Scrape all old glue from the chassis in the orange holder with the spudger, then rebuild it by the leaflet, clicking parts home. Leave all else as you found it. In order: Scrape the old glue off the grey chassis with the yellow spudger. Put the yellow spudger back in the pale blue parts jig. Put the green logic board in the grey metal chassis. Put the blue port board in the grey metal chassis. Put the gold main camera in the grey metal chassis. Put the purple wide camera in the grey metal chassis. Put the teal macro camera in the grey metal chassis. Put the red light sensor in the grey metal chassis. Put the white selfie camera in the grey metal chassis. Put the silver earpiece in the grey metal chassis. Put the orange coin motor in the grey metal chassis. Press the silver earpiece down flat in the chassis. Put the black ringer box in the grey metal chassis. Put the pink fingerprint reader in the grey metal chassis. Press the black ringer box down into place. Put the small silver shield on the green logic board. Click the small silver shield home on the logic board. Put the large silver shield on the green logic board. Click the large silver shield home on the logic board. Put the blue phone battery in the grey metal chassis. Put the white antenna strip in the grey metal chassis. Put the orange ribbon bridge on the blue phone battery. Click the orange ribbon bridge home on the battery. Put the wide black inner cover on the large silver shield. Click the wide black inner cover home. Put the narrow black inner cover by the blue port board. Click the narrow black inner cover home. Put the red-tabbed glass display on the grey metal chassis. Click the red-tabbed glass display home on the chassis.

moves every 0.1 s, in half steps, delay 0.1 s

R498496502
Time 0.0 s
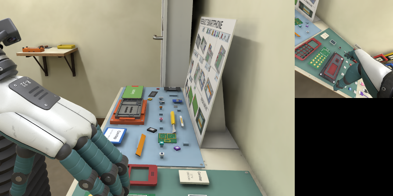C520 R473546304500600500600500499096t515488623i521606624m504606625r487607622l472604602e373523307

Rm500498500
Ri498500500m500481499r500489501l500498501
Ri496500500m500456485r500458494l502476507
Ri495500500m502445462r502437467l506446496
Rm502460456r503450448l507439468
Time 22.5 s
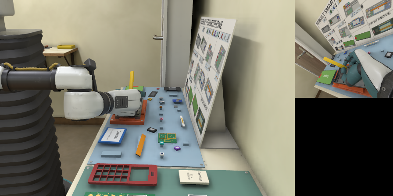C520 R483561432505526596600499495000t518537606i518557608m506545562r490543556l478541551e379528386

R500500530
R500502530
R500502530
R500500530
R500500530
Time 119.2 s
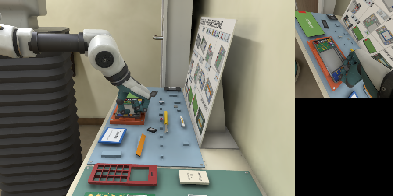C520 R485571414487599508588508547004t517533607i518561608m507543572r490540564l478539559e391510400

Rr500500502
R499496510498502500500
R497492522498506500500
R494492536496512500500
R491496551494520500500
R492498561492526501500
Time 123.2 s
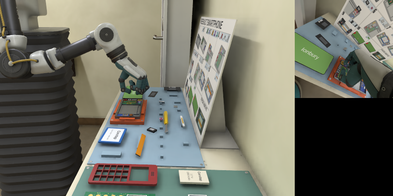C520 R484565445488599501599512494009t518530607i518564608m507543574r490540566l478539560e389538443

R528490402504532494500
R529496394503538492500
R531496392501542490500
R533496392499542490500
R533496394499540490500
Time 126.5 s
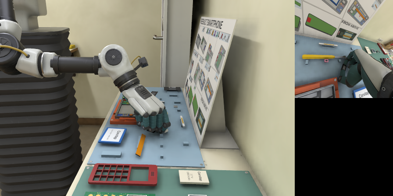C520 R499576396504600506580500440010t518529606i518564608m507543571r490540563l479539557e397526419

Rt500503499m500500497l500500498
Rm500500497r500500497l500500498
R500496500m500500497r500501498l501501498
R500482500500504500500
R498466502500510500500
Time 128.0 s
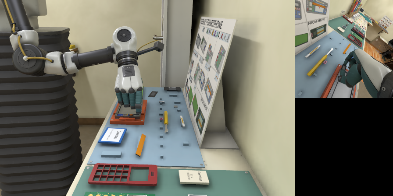C520 R489567411513599499498499400010t518529607i518564608m507544565r490541559l479541553e404535443

R495512508
hold
R498498502
hold
hold
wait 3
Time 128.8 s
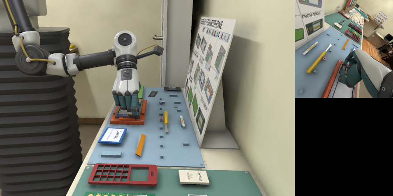C520 R488570412513599499496499400010t518529607i518564608m507544565r490541559l479541553e403535445

R500500502500498500500
R500502504500496500500
R498502504
R498500502
hold
hold
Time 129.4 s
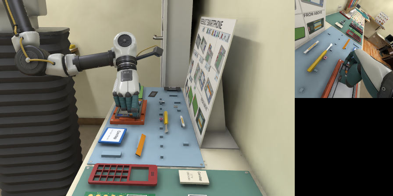C520 R488571413513599499497500400010t518529607i518564608m507544565r490541559l479541553e403536445

R500498502
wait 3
Rt500501499i501497499
Rt500499500i500499500
Rt500498500i500502500
Rt499496500i499504500
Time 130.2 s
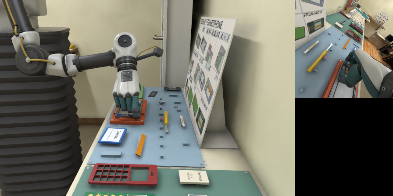C520 R488571413513599499497500400011t518528607i518564608m507544565r490541559l479541553e403536445

Rt499498500i499505500m500500501r500500501l500500501
Rt500499500i500503500m500499505r500500503l500498503
hold
Rr500500502
Rm500500502r500500502l501500502
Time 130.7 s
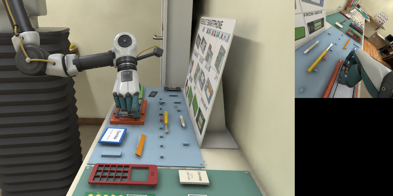C520 R488571413513599499497500400015t518526607i517568608m507543570r490541562l479539557e403536445

hold
Rr500499501l500500501
R500488502
R502474500
R524468498500500502500t500505500i500494500m499500503r500500503l500500502
R556474496500502506500
R576484495501502508500i500496499
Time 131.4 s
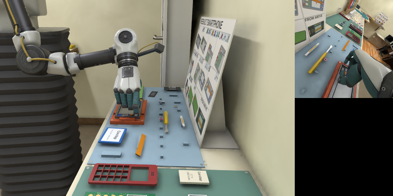C520 R492567412512599499497500400011t518528607i517565609m506543573r490540565l478539558e410533445

R576496493501502508500t500500499i501498498m500500501
R556506494t500501499i501497498m500500498r500500498l501500498
R530514498t500498500i500499500m500500501r499500500l501500500
R508512501t500501499i500497499m500500499r500500499l501500499
R500504502t500501501i499501501m500500502r500500501l500500501
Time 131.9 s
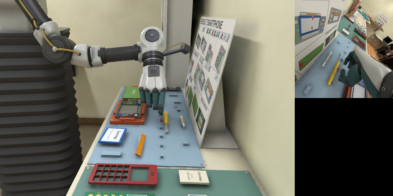C520 R506568411507600500496500400007t518530606i518562607m506543573r490540565l479539558e424527449

R498498500500500500500l500500501
hold
R498496502
hold
hold
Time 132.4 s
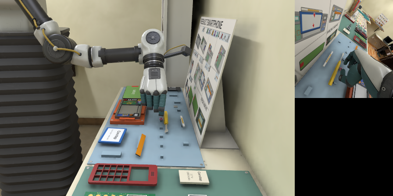C520 R506569411507600500496500400007t518531607i518563608m506543574r490540566l479539559e424527449

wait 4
R498496500
hold
hold
hold
R498504502
R498514502
R498518502
R498514502
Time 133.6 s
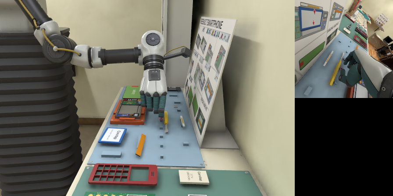C520 R506571411507600500496500400007t518531607i518563608m506543574r490540566l479539559e424527450

R498508502
R498504502
hold
R498498500t500505500i501495500
hold
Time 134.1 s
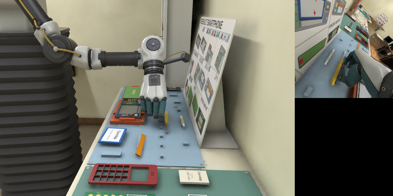C520 R506574411507600500496500400007t518531607i518563608m506543574r490540566l479539559e424527450

Ri501495500
Ri500495500
Ri500495500
Rt500498498i500498498m500501500
Rt501501497i501497497m500500497r500500498l500500498
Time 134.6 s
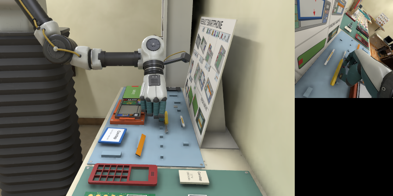C520 R506574410507600500496500400000t517535608i518556609m506543574r490540566l479539559e424527450

Rr500500497
Rt500504498i500497499m500500497l501500497
Rm500500497r500500497
Rm500500497r500500497l501501498
Rt500503499i501496498m500500497r500500497l500500498
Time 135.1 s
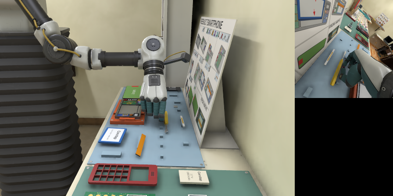C520 R506574410507600500496500400000t518535606i518556608m506543570r490540562l479539556e424527450

hold
R498494502m500500497r500501498l500501498
R498484502500496498500
R498472502500490498500
R496470500500472500500
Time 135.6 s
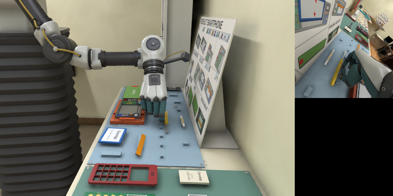C520 R507573411507600500497500400000t517534606i519556608m506543566r490541559l479541553e424527450

R494472500500452500500m500501500r499501499
R490476501502440500500
R486480501502436498500
R484484499502432498500
R482490501502432500500
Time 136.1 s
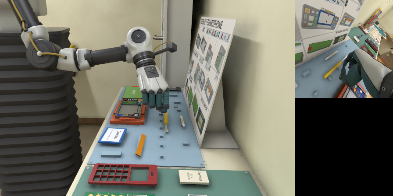C520 R504567411507600504544501410001t517534606i519556608m506544566r490542558l479541553e409531437

R482492501502434500500
R482494501504434500500
R484494501504432500500
R484494501502432500500
R484496501502432500500
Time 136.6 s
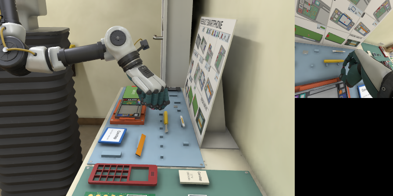C520 R500566411502600509589503454001t517534606i519556608m506544566r490542558l479541553e396525418

R484498501502434502500
R486496501502434502500
R486496501502434502500
R486496501502434502500
R486496501502434502500
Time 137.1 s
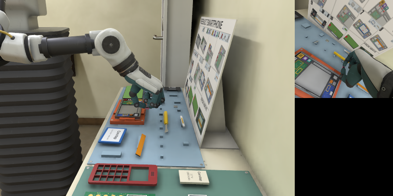C520 R496565411494599509599504514001t517534606i519556608m506544566r490542558l479541553e395513404

R484496501502432502500
R484496503500432502500
R484496505500432502500
R482498505500432502500
R482498505500432502500
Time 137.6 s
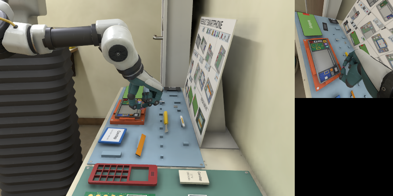C520 R492565411489599505576506564001t517534606i519556608m506544566r490542558l479541553e402510404

R480498503500432502500
R478498505498432502500
R478498503498436502500
R480500503498444502500
R482504503498456502500
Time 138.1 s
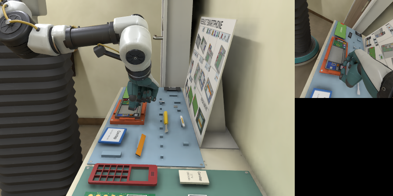C520 R486566411487599496520507598001t517534606i519556608m506544566r490542558l479541553e417512413

R484512503498474502500
R486516501
R492510503500498500500
hold
hold
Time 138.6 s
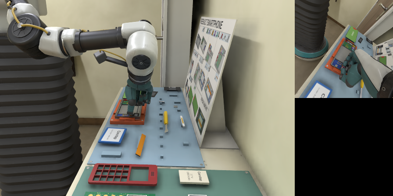C520 R484569411487599493503507600001t517534606i519556608m506544566r490542558l479541553e418513415

hold
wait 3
R498500502500502500500
R498504504500504500500
R496506504500504500500
R496504502
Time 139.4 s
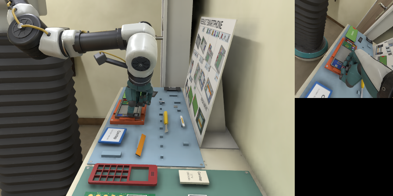C520 R484571411486599494505507600001t517534606i519556608m506544566r490542558l479541553e418513416

R498500502500502500500
hold
hold
hold
Rt500502500i500498499
Rt501500500i500499500
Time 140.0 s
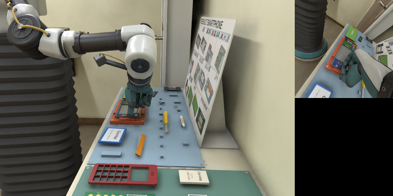C520 R484571411486599494506507600001t517534606i519556608m506544566r490542558l479541553e418513416

Rt500498500i500502500
Rt500496501i500504500
Rt500497500i500506500m500500501r500500501l500500501
Rt500500499i499504500m500499504r500500503
Rt500501499m500499504l500500502
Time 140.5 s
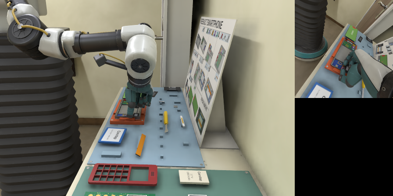C520 R484571412486599494506507600006t518531607i519561608m506544566r490542559l478541554e418513416

Rt500501500m500500505r500500503
Rm500500502l500500502
Rm500500502r500500502
Rm500500502r500500502l500500502
R498490502492500499500r500500502
R498476502480498495500m500500502
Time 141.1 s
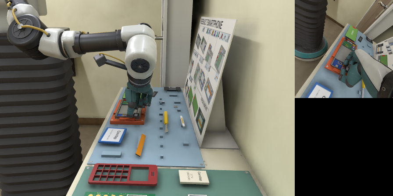C520 R484571411486599494506507600005t518532606i518562608m506543572r490542563l478541557e418513416

R502474494463496492500r500499501l500499501
R509484481445496489500r500499501
R513494477441496490500
R513498479453498491500r500499501l501500501
R509500485470498494500
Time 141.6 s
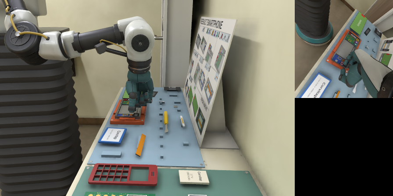C520 R486567407494591459506542591005t518532606i518562608m506543574r490541565l478540558e414519419

R504504494l501500501
Rl501499501
R498500500
hold
R498500498
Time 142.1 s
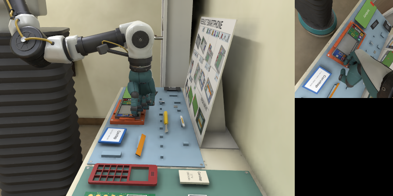C520 R487568404496585447506553585005t518532606i518561608m506543574r490540566l479539560e414521423

R498502496
R496502494
R496502494
hold
R498498500
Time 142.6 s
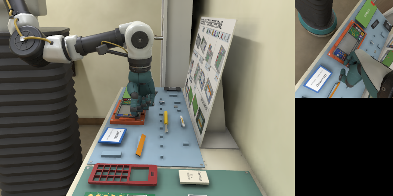C520 R487568403497585447506553585005t518532606i518561607m506543574r490540566l479539560e414521422

R498490502
R499486508508500499500
R501488518524500498500
R502494524540500497500
R502496528552500495500
